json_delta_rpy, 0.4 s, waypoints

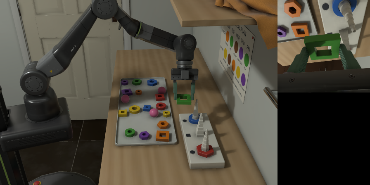R 643 -249 967, -17 -40 -90, 93 -38 0, 59. Base. Camera 154 -1232 1619, 25 83 -50, 95 -30 -3

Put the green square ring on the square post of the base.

{"arm": {"position": {"x": 33.0, "y": -101.7, "z": 9.6}, "rotation": {"roll": -0.2, "pitch": -0.4, "yaw": 5.6}, "grip": 0.42}}
